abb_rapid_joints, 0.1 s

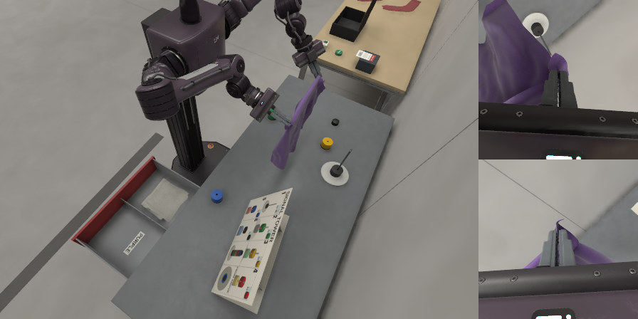R joints 128 42 -110 134 -74 -48 44, 540 -132 1259, 95 2 -31, -21 -71 -67, 2. L joints 136 43 -110 118 -73 -3 118, 541 156 1254, 64 -1 -77, 54 71 45, 2. Torso joints 814. Base. Camera 684 -728 1937, -25 47 -85, 86 51 3
T_ROB_R: MoveAbsJ [127.6,42.1,-110.0,134.0,-74.1,-48.0,44.1], vmax, fine, tool0;
T_ROB_R: g_MoveTo 2.4;
T_ROB_L: MoveAbsJ [136.4,43.3,-110.2,118.0,-73.4,-3.2,118.5], vmax, fine, tool0;
T_ROB_L: g_MoveTo 2.0;
Set_torso [813.8];
Set_base [0.0,0.0,0.0];

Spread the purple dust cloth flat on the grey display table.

T_ROB_R: MoveAbsJ [127.6,43.0,-110.2,134.1,-73.9,-48.2,43.4], vmax, fine, tool0;
T_ROB_R: g_MoveTo 5.2;
T_ROB_L: MoveAbsJ [136.4,43.3,-110.2,118.0,-73.6,-3.3,118.6], vmax, fine, tool0;
T_ROB_L: g_MoveTo 3.6;
Set_base [0.1,0.2,0.0];
